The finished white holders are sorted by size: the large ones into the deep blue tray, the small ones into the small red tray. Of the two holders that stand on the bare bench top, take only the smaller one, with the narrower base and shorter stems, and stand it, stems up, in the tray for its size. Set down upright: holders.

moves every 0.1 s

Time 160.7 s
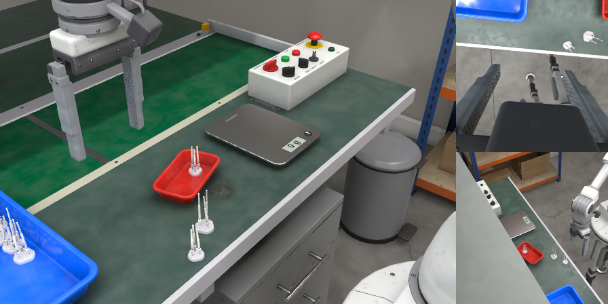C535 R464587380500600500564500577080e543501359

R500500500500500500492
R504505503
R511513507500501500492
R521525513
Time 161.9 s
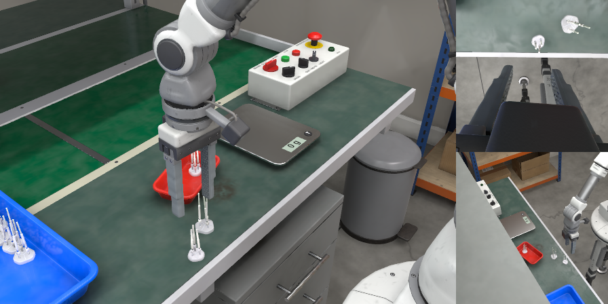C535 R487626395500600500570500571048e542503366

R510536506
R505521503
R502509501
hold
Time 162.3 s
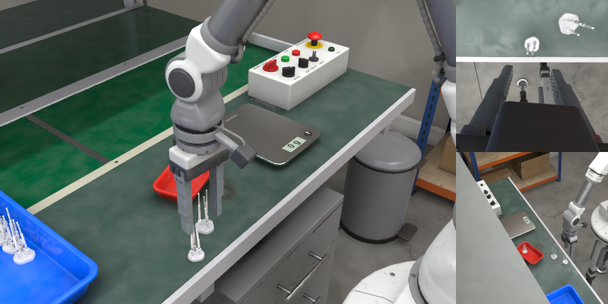C535 R490636397500600500571500571048e537506370

hold
R500501500
R498508501
R496518503
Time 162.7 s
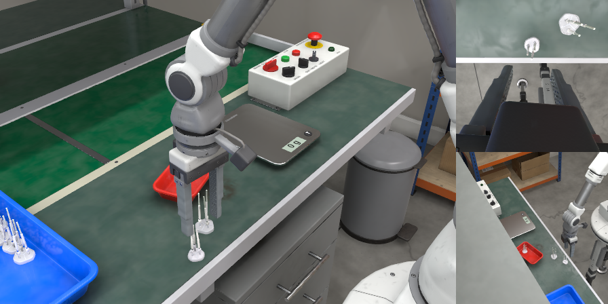C535 R490637397500600500571500571048e536507370

R494530505500501500500
R494539506
R495539505
R496533504
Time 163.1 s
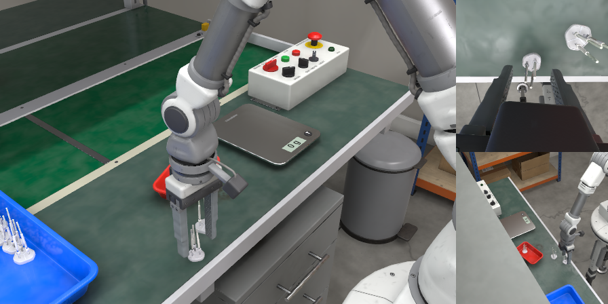C535 R488652399500600499571500570048e526514376

R498523502
R498515501501500500490
R499507501
R499503501
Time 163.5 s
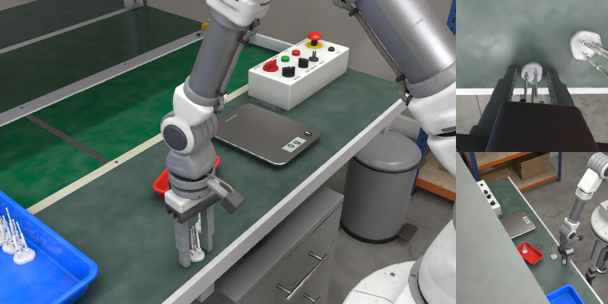C535 R487658400500600500571500570038e521518378

R500501501
hold
hold
R500500499500500500462
hold
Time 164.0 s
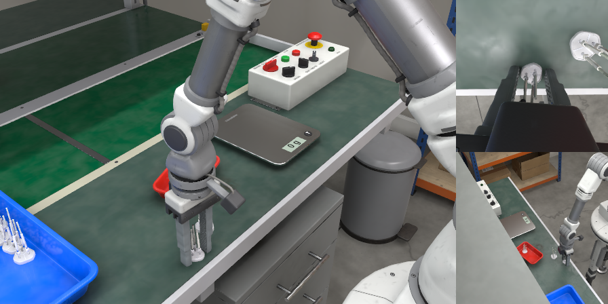C535 R487658400500600500571500570026e521519378

R500500500
hold
hold
hold
R500489500
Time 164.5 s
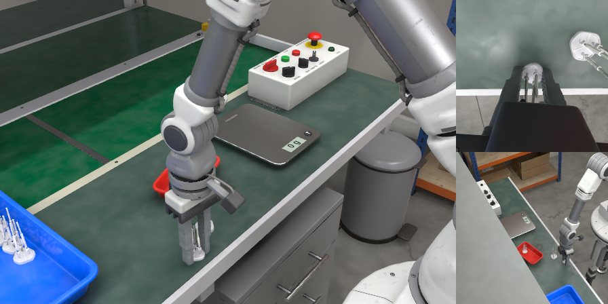C535 R487658400500600500571500570024e521519378

R500477500
R500460502
R499451506
R496450519
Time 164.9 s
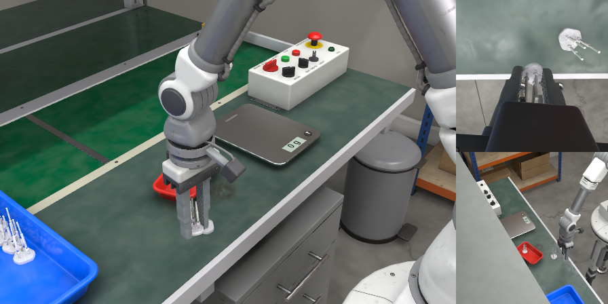C535 R487642401500600501571500570024e529511374

R494459533
R492476546
R491488553499499500500
R490498557
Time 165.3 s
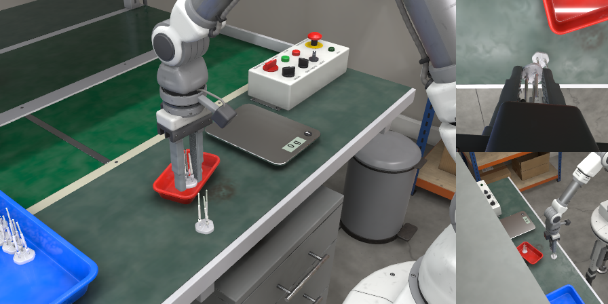C535 R483633419500600499571500571024e533511378

R490500558
R490504557
R491508553
R493513539
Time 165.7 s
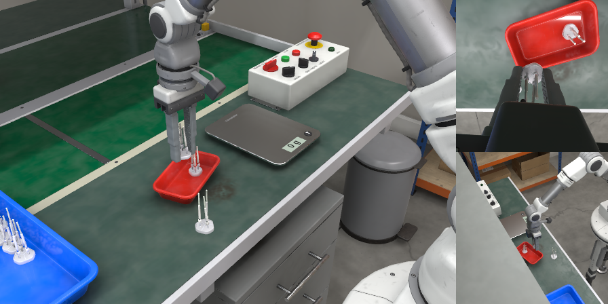C535 R480634439500600499571500571024e528519391

R495515523
R498511509
hold
hold
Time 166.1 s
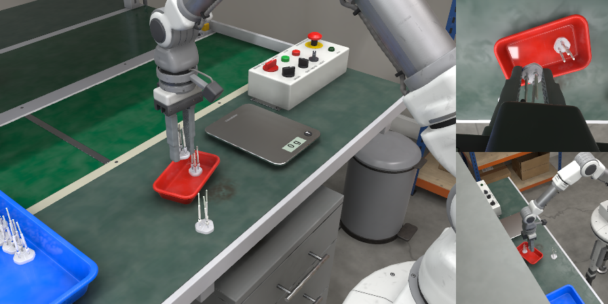C535 R479638445500600500571500571024e526524395

hold
hold
R499508499
R499517500
R500526500
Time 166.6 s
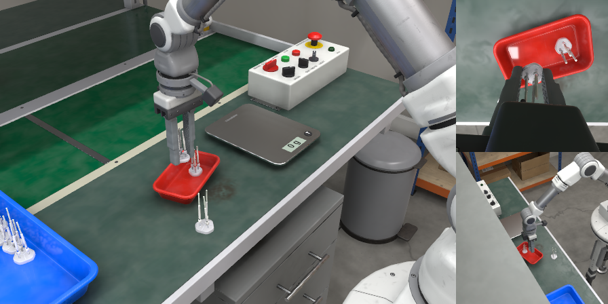C535 R478641445500600500571500571024e525525396

R500529500
R500529500
R500527500
R500521500
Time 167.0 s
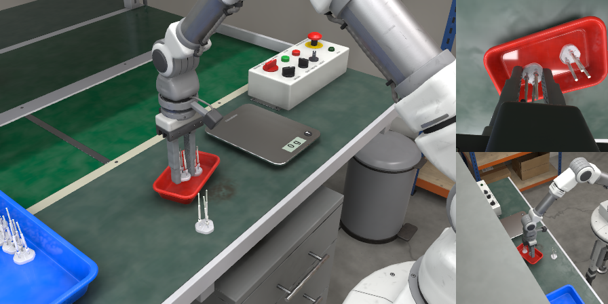C535 R479652445500600499571500571024e522531399

R500516500
R500511500
R500507500
hold
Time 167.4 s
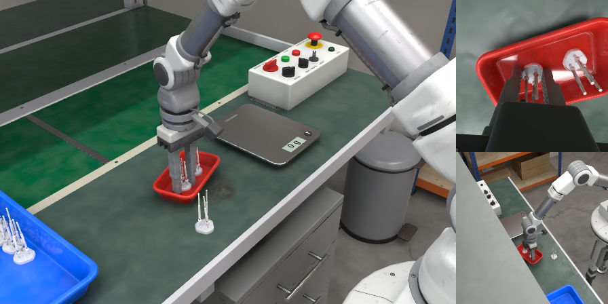C535 R479657445500600500571500571024e520534401

hold
hold
R500500500500499500512
hold
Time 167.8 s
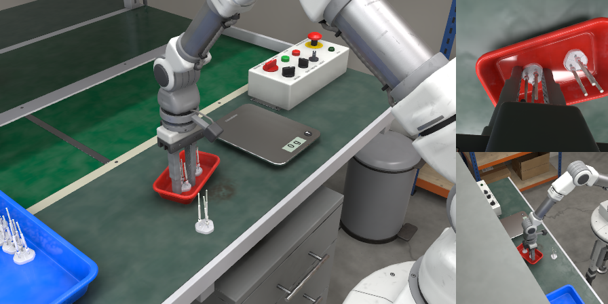C535 R478658445500600500570500571031e520534401

hold
hold
hold
R500495500
R500489500
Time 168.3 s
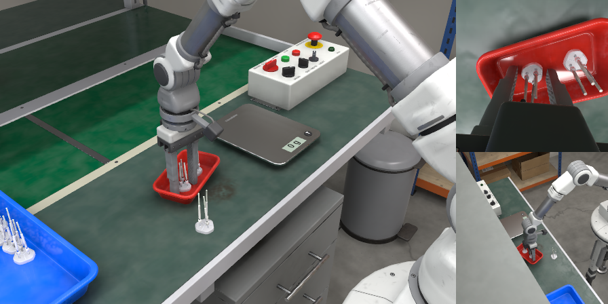C535 R478657445500600500570500571036e520534401

R500478500
R500469500
R500460500
R500454500
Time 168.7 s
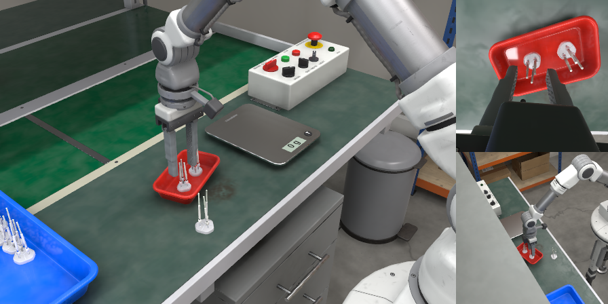C535 R478644445500600500570500571036e524527397

R500453500
R500456500
R500467500
R500478500
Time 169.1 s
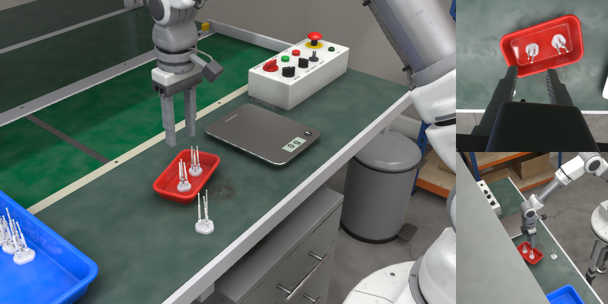C535 R479628445500600500570500571036e529520392

R500489500
R500496500
hold
hold
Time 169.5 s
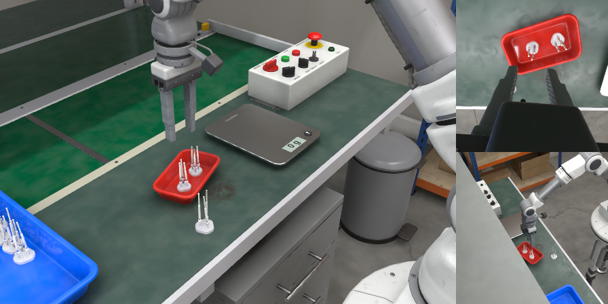C535 R479626445500600500570500571036e530519392

hold
hold
hold
hold
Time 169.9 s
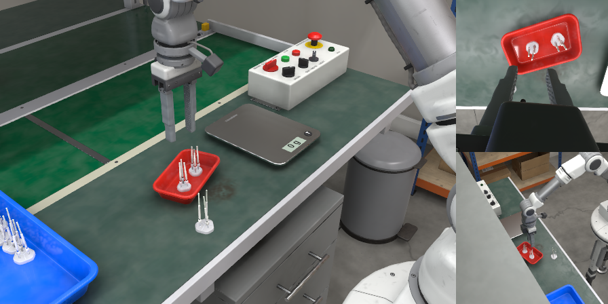C535 R479626445500600500570500571036e529519392

hold
hold
hold
hold
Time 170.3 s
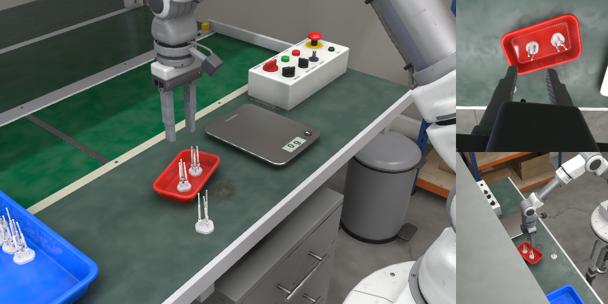C535 R479626445500600500570500571036e529519392

done
